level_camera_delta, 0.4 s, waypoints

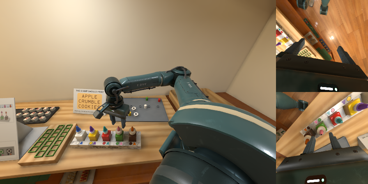R -97 373 308, 0 100 0, -93 0 37, 46. L -318 237 -13, 0 100 0, -67 0 -74, 110. Base. Head -48 31. Camera 517, 0 52 85, 100 0 0

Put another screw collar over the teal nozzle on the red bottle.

R527480613501474499500 L500500500 B500500500
